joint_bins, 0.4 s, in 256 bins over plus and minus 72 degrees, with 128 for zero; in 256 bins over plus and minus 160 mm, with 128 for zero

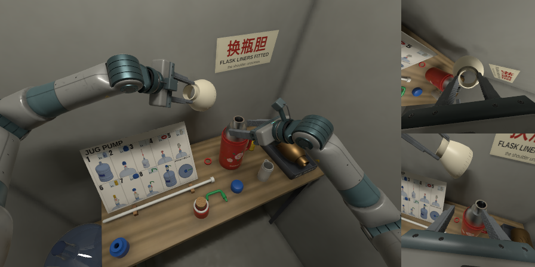R joints 37 34 -34 130 -137 76 19, 621 -90 323, 63 53 -57, 65 -76 1, 82. L joints 76 47 -67 125 -129 66 154, 669 112 433, 69 -44 -57, 62 -4 78, 56. Torso joints 888. Base. Camera 137 9 765, 70 8 -71, 12 -99 0

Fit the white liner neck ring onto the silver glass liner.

120 131 122 142 136 125 119 177 128 128 128 128 128 128 128 93 128 128 128 128
